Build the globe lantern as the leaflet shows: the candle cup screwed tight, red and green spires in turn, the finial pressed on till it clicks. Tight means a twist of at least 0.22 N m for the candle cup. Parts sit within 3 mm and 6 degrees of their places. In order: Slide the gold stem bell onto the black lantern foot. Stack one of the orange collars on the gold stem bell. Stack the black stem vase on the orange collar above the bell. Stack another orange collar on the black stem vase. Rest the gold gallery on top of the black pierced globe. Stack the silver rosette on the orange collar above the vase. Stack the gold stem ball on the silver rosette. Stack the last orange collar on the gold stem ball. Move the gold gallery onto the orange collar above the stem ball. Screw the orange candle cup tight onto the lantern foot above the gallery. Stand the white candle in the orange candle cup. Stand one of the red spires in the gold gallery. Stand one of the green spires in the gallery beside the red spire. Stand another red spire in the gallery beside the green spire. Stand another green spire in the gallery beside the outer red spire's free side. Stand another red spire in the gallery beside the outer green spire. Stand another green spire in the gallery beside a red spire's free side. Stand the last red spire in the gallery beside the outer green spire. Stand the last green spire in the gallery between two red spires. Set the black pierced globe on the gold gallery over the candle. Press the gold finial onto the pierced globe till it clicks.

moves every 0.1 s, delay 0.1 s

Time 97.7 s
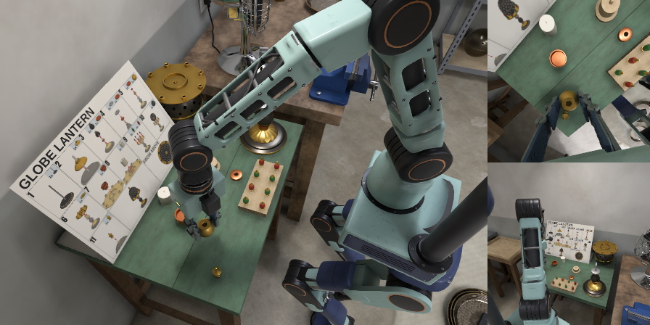C552 R477674345499600500575501566042e552558360

R518473543
R518474544
R518475545
R518477544
R519477547
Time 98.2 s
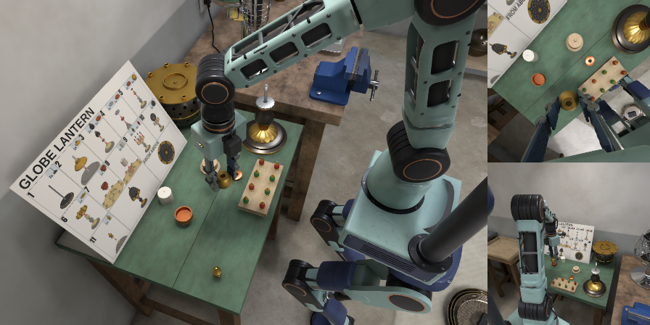C552 R489658371499600500575501566042e568552365

R519479546
R519481546
R519482547
R519483548
R519485549
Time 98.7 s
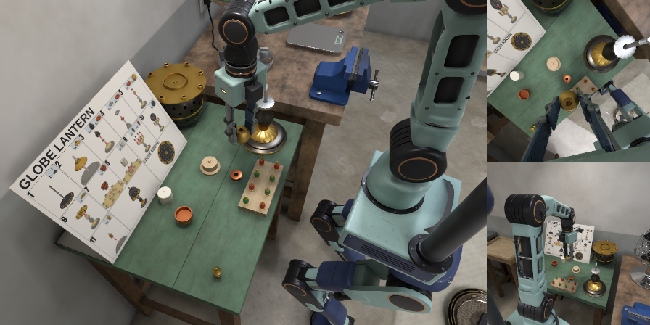C552 R499649395499600500575501566042e578550367

R520486549
R519487547
R519487548
R518488544
R516490538
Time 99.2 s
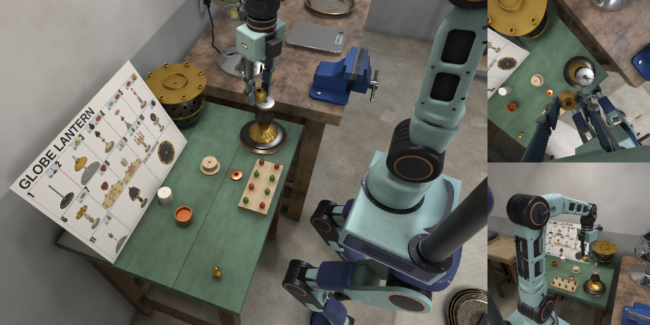C552 R510642421499600500575501566042e579550370

R512492529
R507494520
R504497510
R502499504
hold
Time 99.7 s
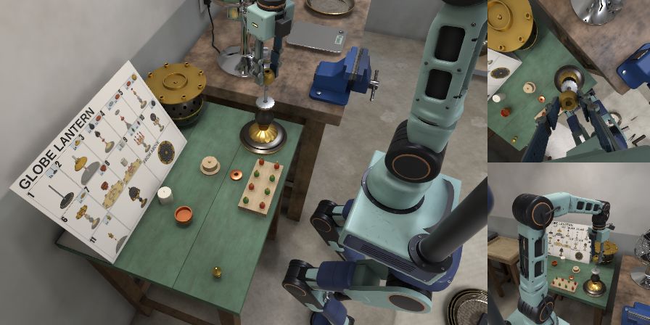C552 R515639430500600500575500566042e578550372

hold
R500504500
R500508500
R500510500
R500512500
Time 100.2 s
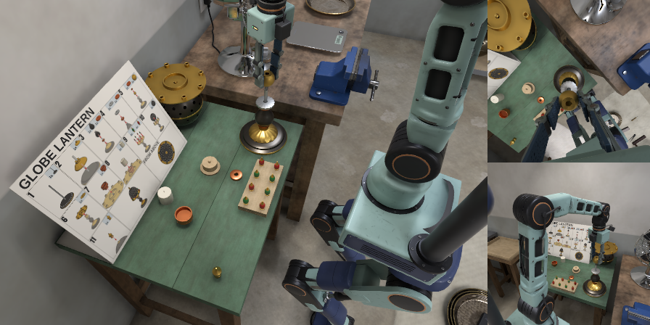C552 R515642430500600500575500566042e578550372

R500517500
R500521500
R500524500
R500523500501501501500
R500517500
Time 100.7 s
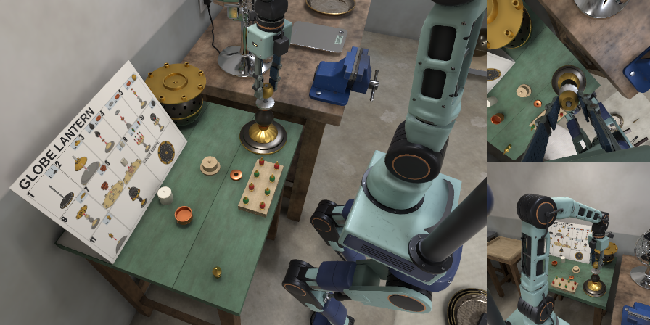C552 R515655430499600501576500565042e575551374

R500511500
R500505500
hold
hold
R500500500500500500515
R500500500500500500514
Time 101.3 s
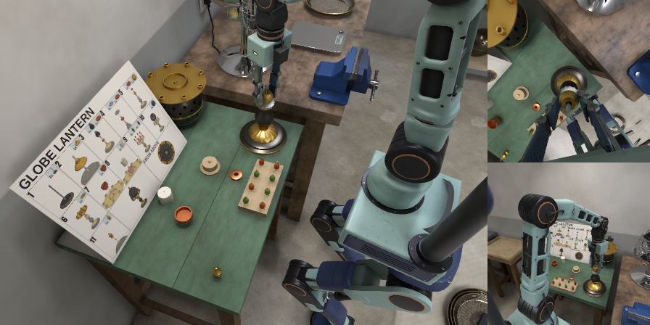C552 R515657431499600501576500565042e574551375

hold
hold
R503499496
R508497490
R514497481
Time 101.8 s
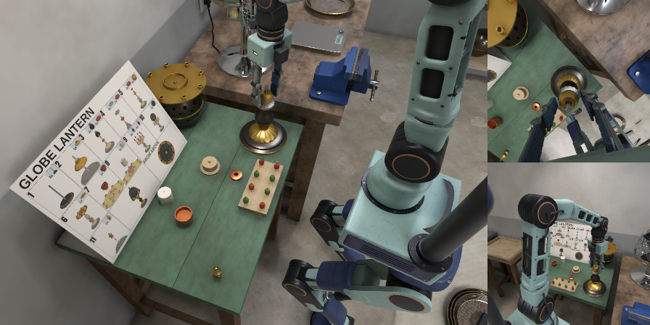C552 R516657429499600501576500565056e577551373

R518498471500499500500
R512505464500497500500
R499515462500496499500
R486525465499496499500
R477529471499495499500
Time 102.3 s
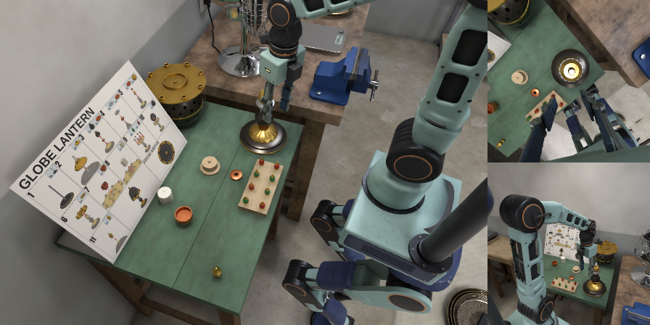C552 R519660412499600502573499569056e584549367

R471531475499495500500
R469531477499495500500
R469530479500495500500
R470529480500496501500
R473526482499496501500
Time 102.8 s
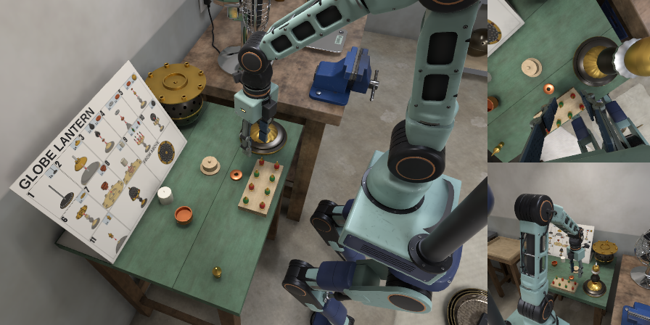C552 R501679398500600501566499576056e565553372

R477522485
R483516489500499501500
R489511492
R493506495
hold
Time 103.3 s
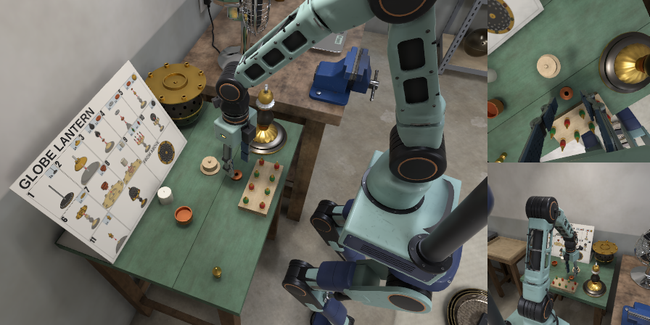C552 R493687392500600501564499577056e555557373

hold
hold
hold
R500506500500500500496
R500512501
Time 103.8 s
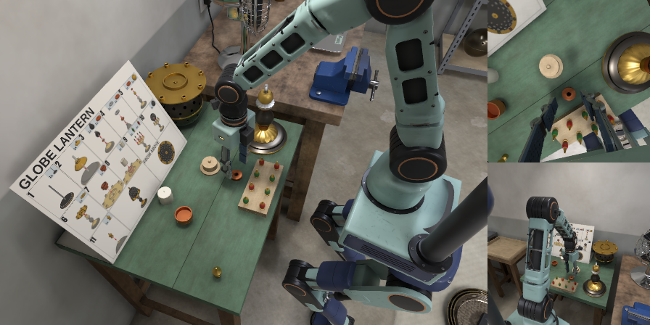C552 R493688392500600501564500577056e554557373

R500516501
R500517500
R500514500500499500500
R500509500
hold
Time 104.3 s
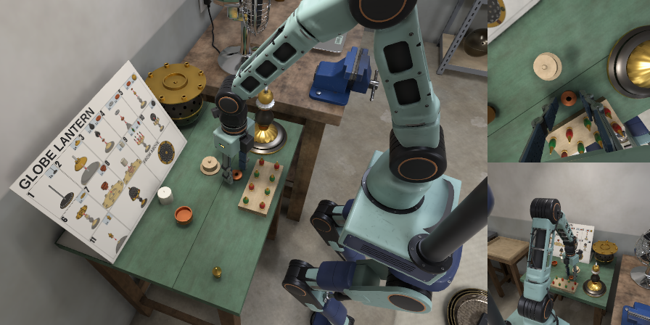C552 R493696392500600500563500578052e549560375

hold
hold
R500500500
R500500500500500500478
hold
hold
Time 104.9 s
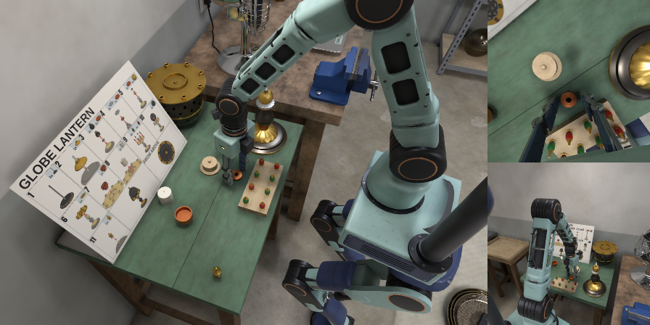C552 R493696392500600500563500578048e549560375

hold
hold
hold
R500498500
R500490501
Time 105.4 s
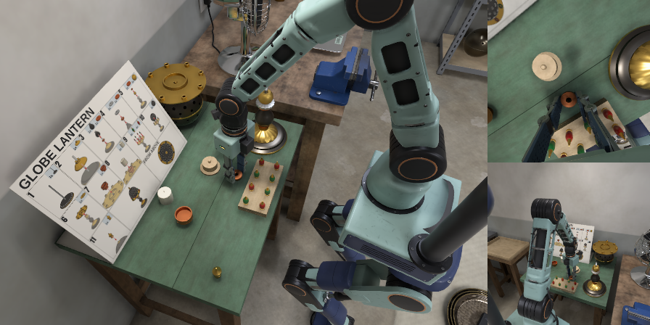C552 R493695392500600500563500578035e549560375

R501478503
R505466509
R508457515
R510453518
R511451520
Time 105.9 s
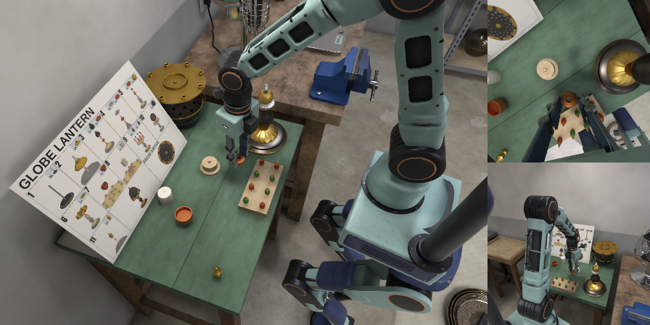C552 R496676398499600501563500578035e563554373

R512451521
R512452522
R514454526
R516458530
R518463535
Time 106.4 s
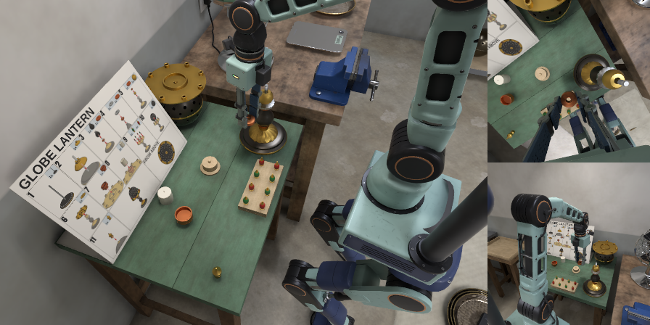C552 R505648413499600500563500578035e577550370

R519471537
R519481536
R517489532
R513495523
R508498515
